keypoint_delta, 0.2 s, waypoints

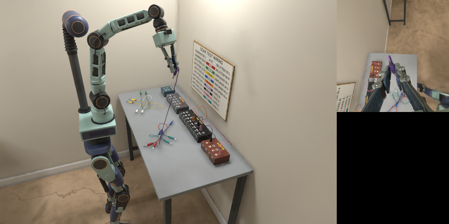R 28 462 1138, 31 87 -38, -78 1 -62, 14. Base. Camera 1098, 0 54 84, 100 0 0

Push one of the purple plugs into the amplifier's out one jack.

R523537474491498489513498507 B500500500
